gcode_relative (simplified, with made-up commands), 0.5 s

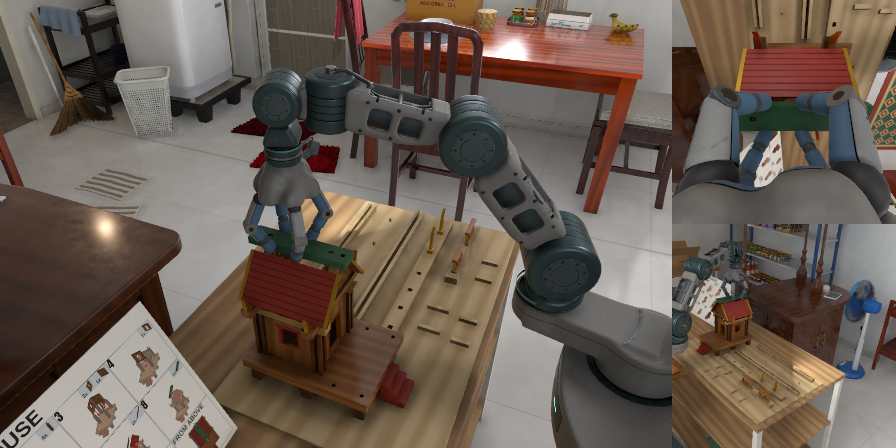R 656 69 309, 0 0 -100, -65 76 0, 52, tips 0 -35 156, 35 0 156, 0 36 157, -37 0 156. Base. Camera 290 747 870, 31 -76 -57, -93 -37 -2

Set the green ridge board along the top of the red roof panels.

G91 G1 X0.0 Y0.0 Z0.0 A0.0 B0.0 C0.0 S67.4
M100 (thumb) 0.0 -21.1 4.5
M100 (index) 29.5 -1.0 7.7
M100 (middle) 2.0 31.3 8.7
M100 (ring) -30.3 -1.0 8.6
